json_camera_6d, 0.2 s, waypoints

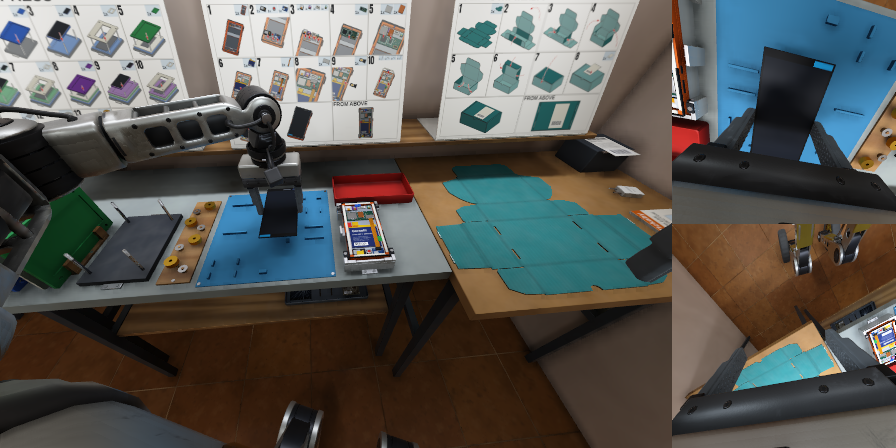R 317 44 183, 0 71 71, -97 -18 18, 110. L -126 -38 530, 0 71 70, -100 6 -6, 77. Base. Head 15 45. Camera 407, 0 -71 -71
{"right": {"position": [0.317, 0.044, 0.183], "rotation": [-0.259, 0.683, -0.683, -0.966, -0.183, 0.183], "gripper": 0.110}, "left": {"position": [-0.126, -0.038, 0.530], "rotation": [0.084, 0.702, -0.707, -0.997, 0.060, -0.058], "gripper": 0.077}, "base": [0.000, 0.000, 0.000], "head": [0.261, 0.786]}

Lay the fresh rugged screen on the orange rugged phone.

{"right": {"position": [0.317, 0.044, 0.183], "rotation": [-0.259, 0.683, -0.683, -0.966, -0.184, 0.183], "gripper": 0.110}, "left": {"position": [-0.077, -0.031, 0.523], "rotation": [0.083, 0.709, -0.701, -0.997, 0.061, -0.057], "gripper": 0.073}, "base": [0.000, 0.000, 0.000], "head": [0.262, 0.786]}
